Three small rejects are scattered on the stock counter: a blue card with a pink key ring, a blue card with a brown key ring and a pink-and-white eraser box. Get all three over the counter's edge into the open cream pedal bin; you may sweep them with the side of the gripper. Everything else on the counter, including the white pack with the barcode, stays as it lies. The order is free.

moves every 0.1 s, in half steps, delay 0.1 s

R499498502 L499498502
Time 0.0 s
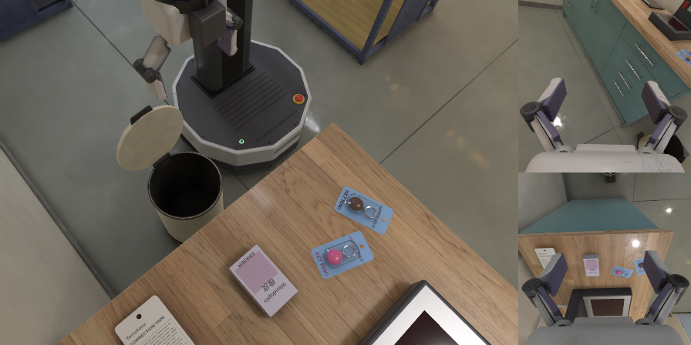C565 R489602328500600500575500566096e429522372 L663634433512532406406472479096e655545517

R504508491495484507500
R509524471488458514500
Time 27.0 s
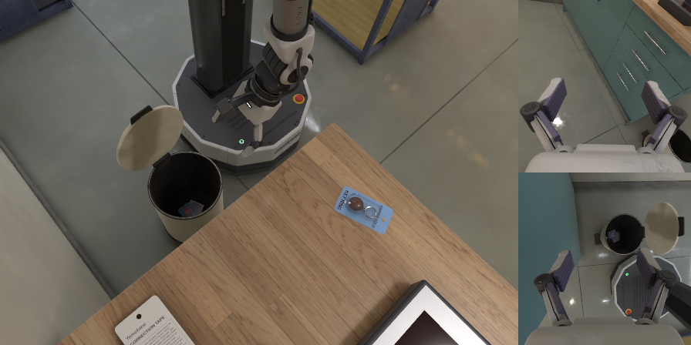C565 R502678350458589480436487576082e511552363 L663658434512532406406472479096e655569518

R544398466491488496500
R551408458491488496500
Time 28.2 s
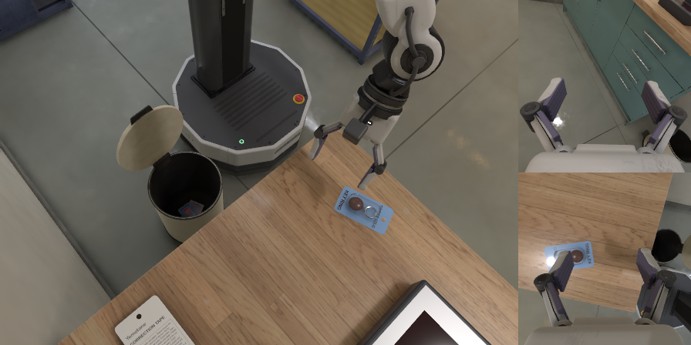C565 R548648315474588460416501555082e524544379 L664658434512532406406472478096e655569518

R548548466505488498500
R523544481505492498500
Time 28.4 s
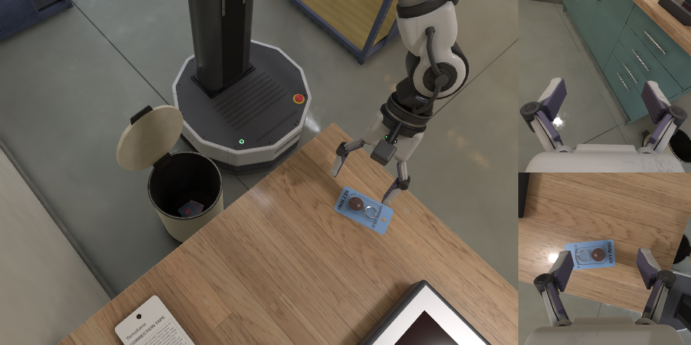C565 R556651310477588460414501552082e528551377 L664658434512532406406472479096e655569518

R505522493
R498504499
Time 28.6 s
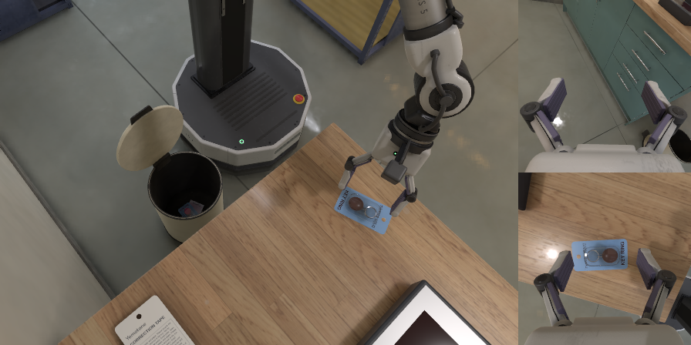C565 R560656307478589461413500549082e530557374 L664658433512532406406472479096e655569518

hold
hold
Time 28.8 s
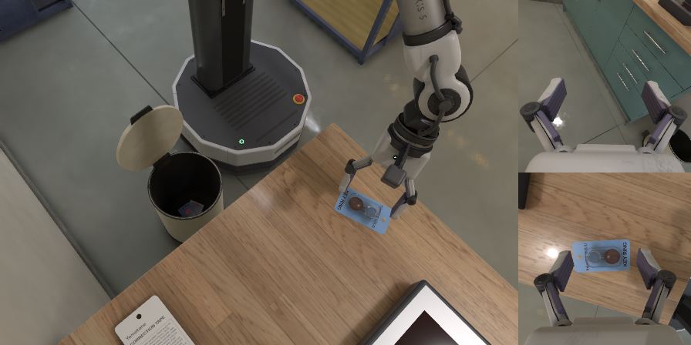C565 R560657307478590461413500549082e530557374 L663658433512532406406472479096e655569518

L498498499
hold
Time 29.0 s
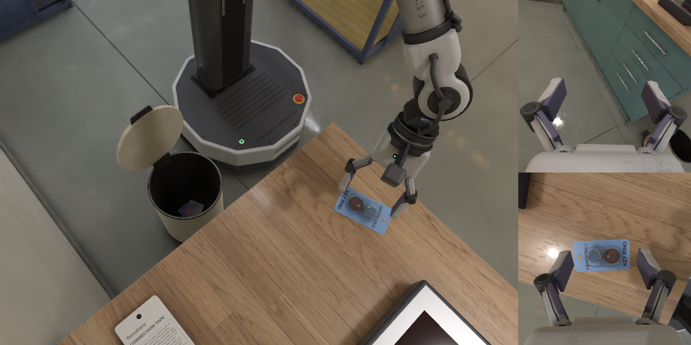C565 R560657307479590461413500548082e530557374 L664658434512532406406472479096e655569518

R494500498
hold
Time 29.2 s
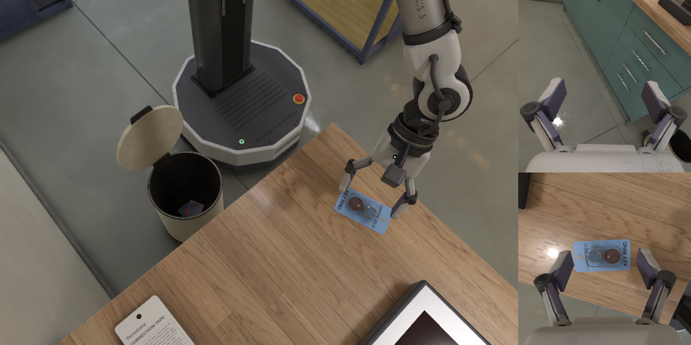C565 R560657307479590461413500548082e530557374 L664658433512532406406472479096e655569518

hold
R497500501
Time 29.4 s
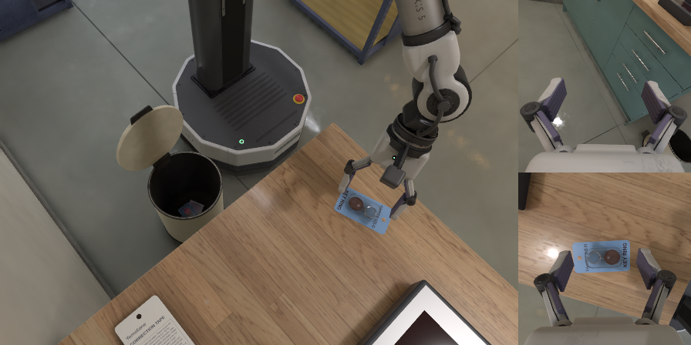C565 R560657307479590461413500549082e530557374 L664658433512532406406472479096e655569518

hold
R497504501
R502520505500498500500
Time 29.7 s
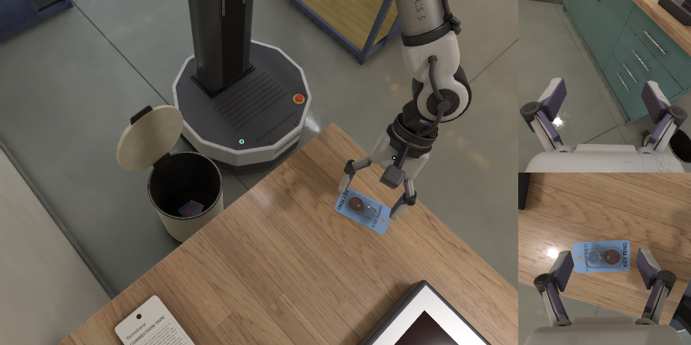C565 R560657307479590461413500549082e530558374 L664658434512532406406472479096e655569518

R507538509499496502500
R506542507
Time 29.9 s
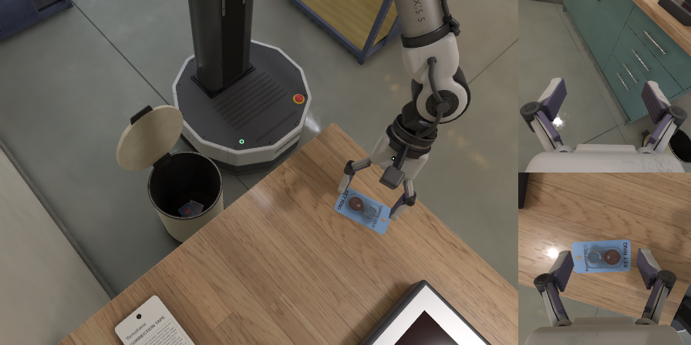C565 R560659307479590461412500548082e531559373 L664658434512532406406472479096e655569518

R501536503500498500500
R497520501
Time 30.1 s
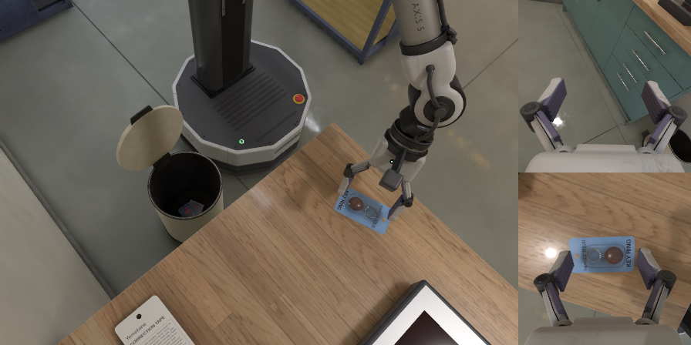C565 R561664308478589460412499547082e533562373 L664658434512532406406472479096e655569518

hold
hold
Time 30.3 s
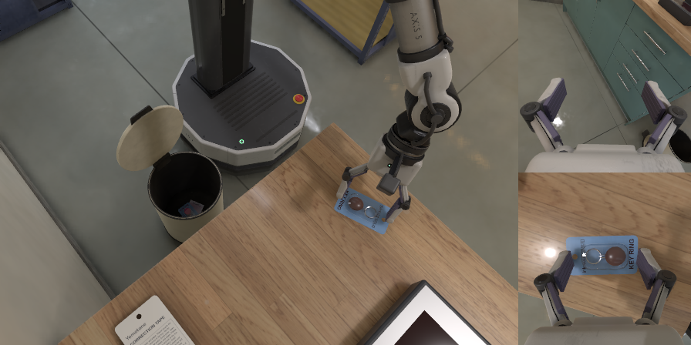C565 R561666308479589461412499547082e533564373 L664658433512532406406472479096e655569518

hold
hold
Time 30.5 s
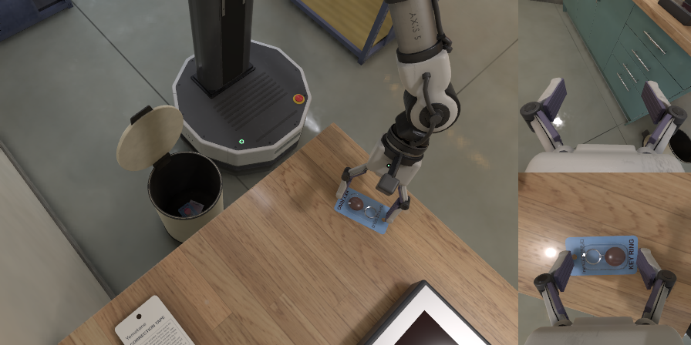C565 R561666308479589460412500547082e533564373 L663658433512532406406472479096e655569518

hold
R497498501
R497496501
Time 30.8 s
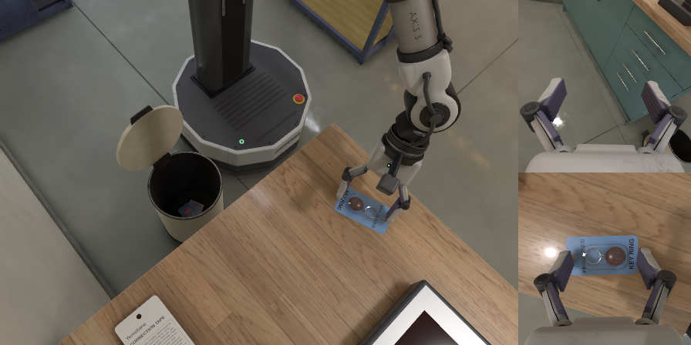C565 R561666308479589460412500547082e533564373 L664658433512532406406472479096e655569518

hold
hold
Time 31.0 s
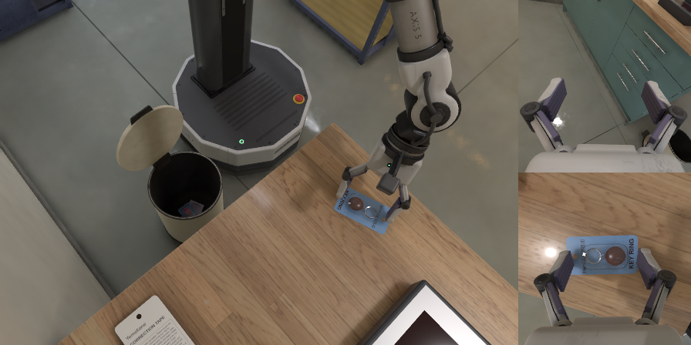C565 R561666308479589460412500547082e533563373 L664658433512532406406472479096e655569518

hold
R497500501500500500473
hold
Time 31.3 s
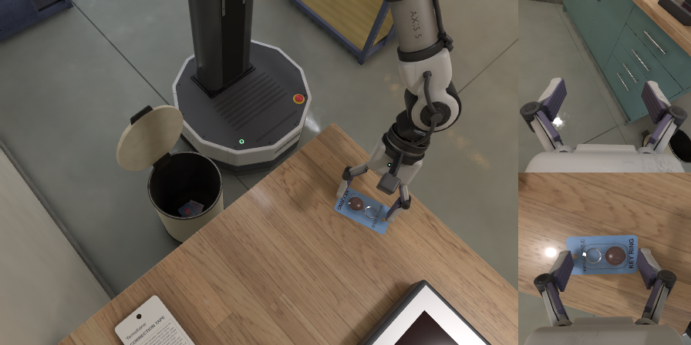C565 R561666308479589460412500547082e533563373 L664658434512532406406472479096e655569518

hold
hold
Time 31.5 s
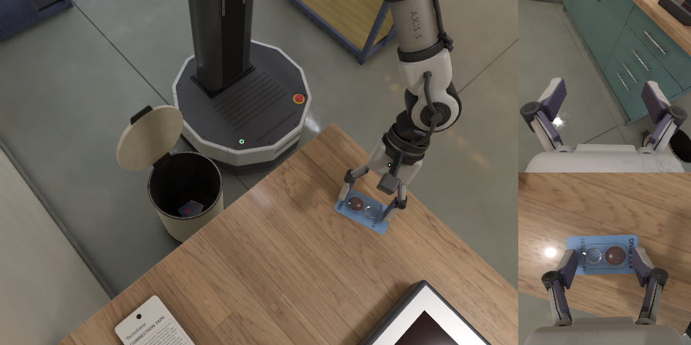C565 R561666308479589460412500547061e533563373 L664658433512532406406472479096e655569518

hold
hold
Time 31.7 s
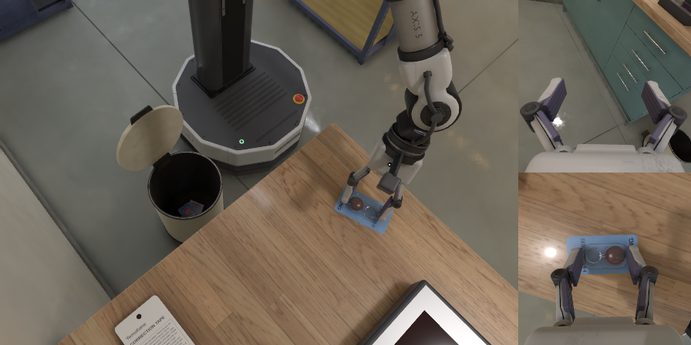C565 R561666308479589460412499547057e533563373 L664658434512532406406472479096e655569518

R496484498497500497500
R496458498491500494500
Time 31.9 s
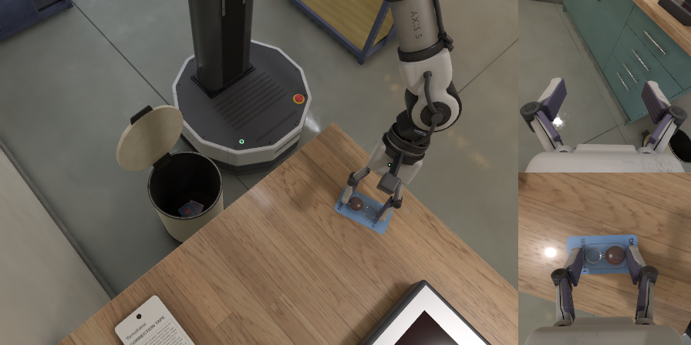C565 R561666308479589460412499547057e533563373 L664658434512532406406472479096e655569518

R486434507488500493500
R468422521489502495500
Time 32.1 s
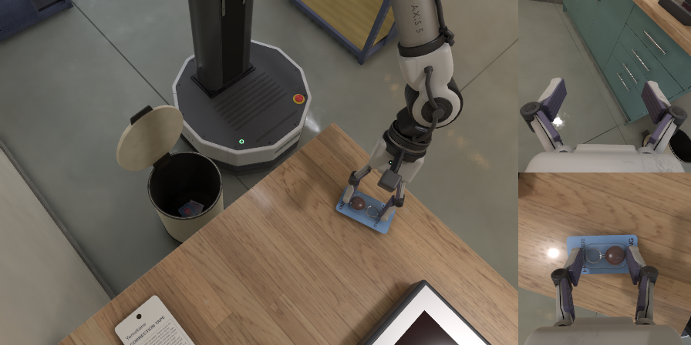C565 R561662308480589458412502547057e532560374 L664658433512532406406472479096e655569518

R443426533492504499500
R422446544495506502500
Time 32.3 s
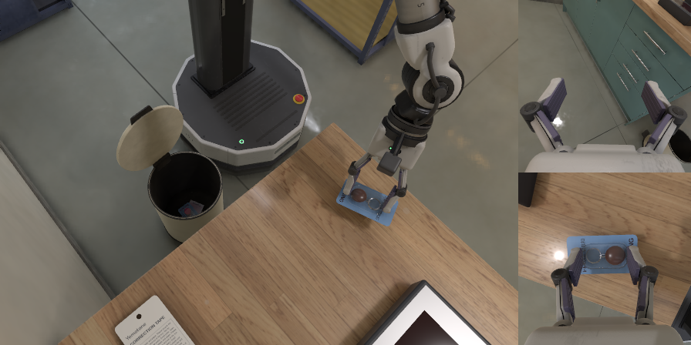C565 R559654310482587454412506547057e530552377 L664658433512532406406472479096e655569518

R409468554498510504500
R405486559502510505500
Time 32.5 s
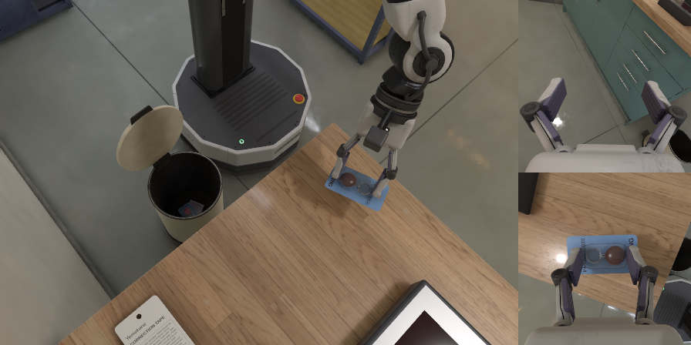C565 R551648315481586452413507548057e525544381 L664658434512532406406472479096e655569518

R402494562504510506500
R402498562504512506500
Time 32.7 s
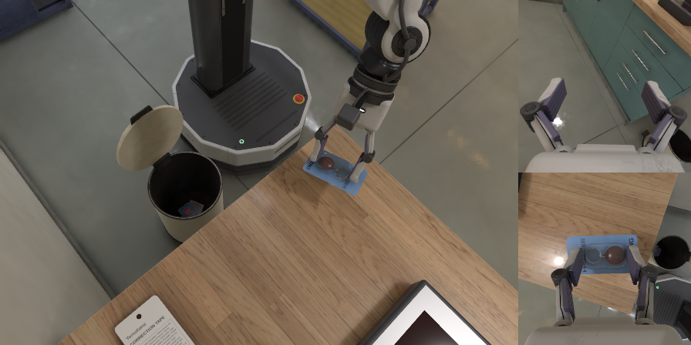C565 R542646321479586453414506551057e520538383 L663658434512532406406472479096e655569518

R404508562504514506500
R405522563506512507500
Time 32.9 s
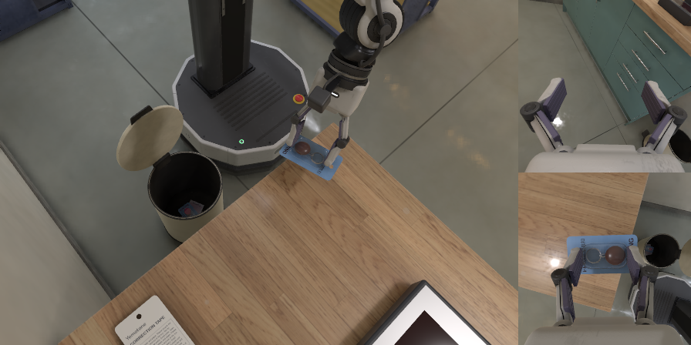C565 R532646327476586455416505554057e515533384 L664658433512532406406472479096e655569517

R411538561508512507500
R417556557510512508500
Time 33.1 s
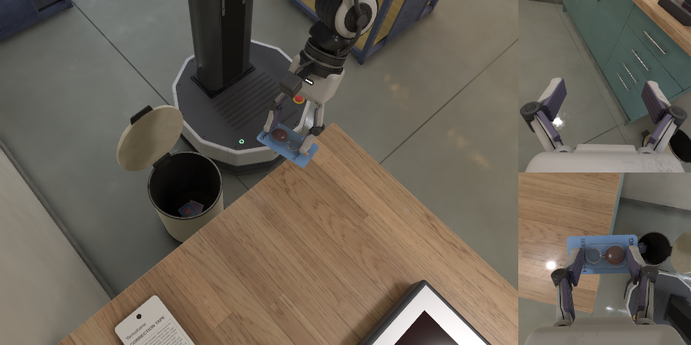C565 R523648334473586457418502557057e511531384 L664658434512532406406472479096e655569518

R428572551510510508500
R436584545511508509500
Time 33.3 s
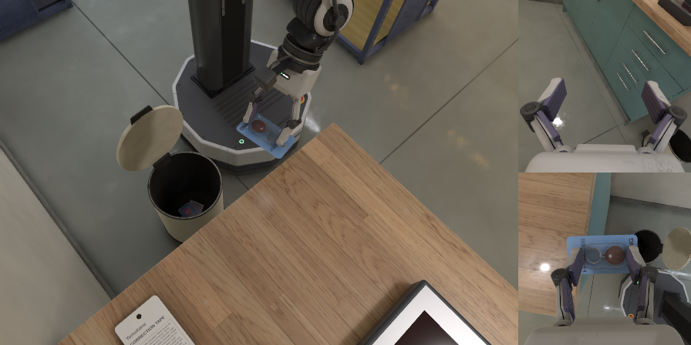C565 R514653340469587461421499561057e508533380 L663658434512532406406472479096e655569517

R446592538512506507500
R452596534510506506500
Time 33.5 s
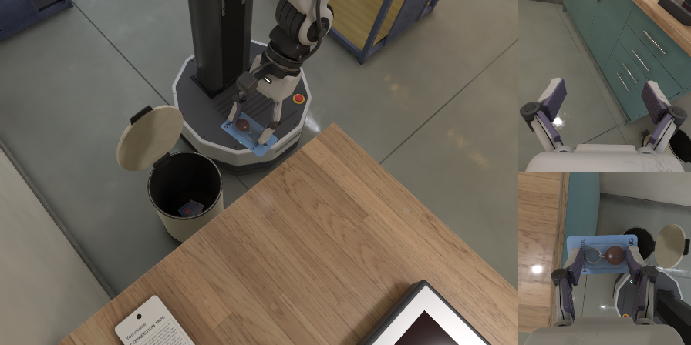C565 R508662345465587465422494563057e508538374 L663658433512532406406472479096e655569517

R456600530509506506500
R461600527507504503500
